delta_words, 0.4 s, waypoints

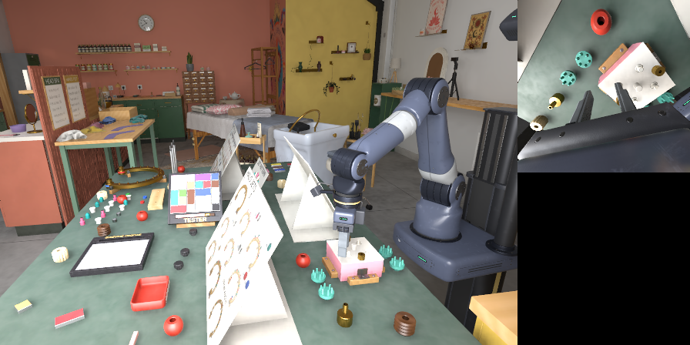R 208 448 727, -1 100 0, 36 0 93, 42. Base. Camera 547, -1 31 95, 100 3 0

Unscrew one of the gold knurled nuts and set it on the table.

R right 50 away 6 cw 22
